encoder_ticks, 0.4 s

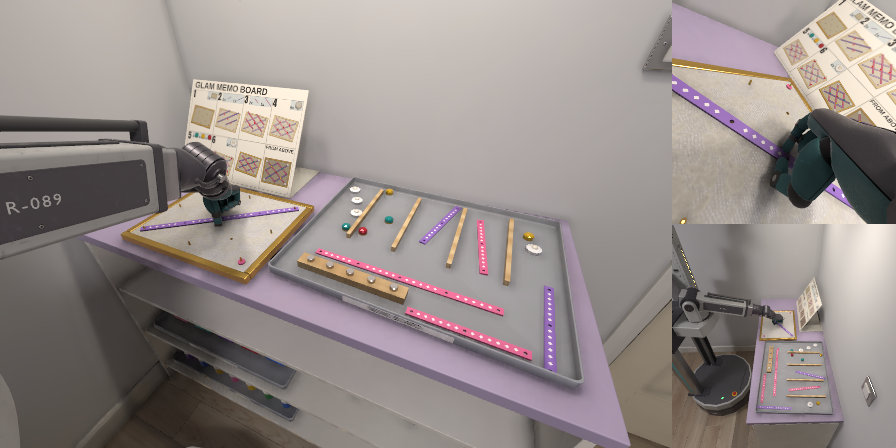R joints -15 71 19 26 -41 -41, 575 217 16, -2 3 -100, 75 66 0, 0, tips 17 35 105, 20 59 104, 6 33 76, -8 29 70, -17 31 61. Torso joints 674. Base. Camera 182 -360 458, 69 42 -58, 51 -86 -1
1873,2861,19,2348,1583,1584,0,17,35,105,20,59,104,6,33,76,-8,29,70,-17,31,61,674,0,0,2048

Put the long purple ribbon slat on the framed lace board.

1873,2860,20,2348,1584,1583,5,17,29,105,18,67,106,6,34,79,-8,30,71,-17,31,63,673,0,0,2048
